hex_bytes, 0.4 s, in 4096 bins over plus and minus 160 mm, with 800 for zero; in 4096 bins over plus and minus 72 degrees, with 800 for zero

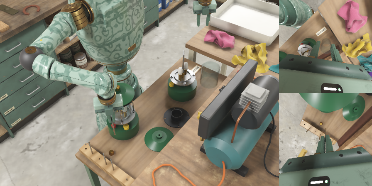R -176 954 780, 0 100 0, 99 0 14, 4. L 277 902 1361, 0 100 0, 100 0 1, 35. Base. Camera 1209, -5 72 69, 100 6 0

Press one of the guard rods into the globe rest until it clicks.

A51CAB6D27FC808835FFF800800800800800800ADE800800800
